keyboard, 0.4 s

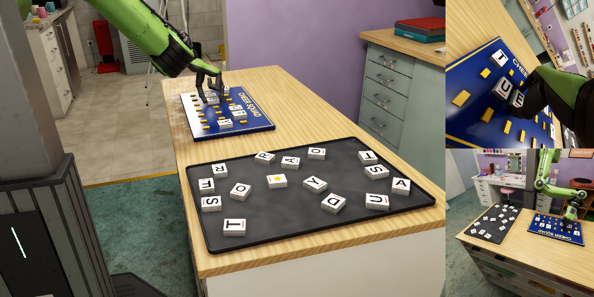R -64 431 1147, 7 94 -32, 98 -1 18, 23, tips 14 21 124, 15 72 125, 7 45 63, -10 43 56. Base. Camera 1344, -3 48 88, 100 7 0

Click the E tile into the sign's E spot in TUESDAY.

> r1 z4 thumb 0 -3 0 index 0 3 0
